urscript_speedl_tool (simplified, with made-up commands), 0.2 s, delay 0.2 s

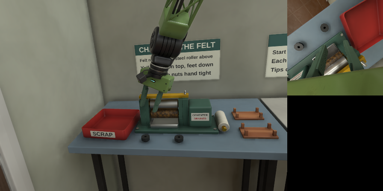R -12 301 713, -32 95 6, -83 -31 47, 43. Base. Camera 411, -3 33 94, 100 9 0

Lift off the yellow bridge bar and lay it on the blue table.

speedl(in_tool([-0.062, 0.059, -0.094, -0.34, 0.30, 1.43]), a=5)
rq_move(150)
set_base([0.000, 0.000, 0.00])
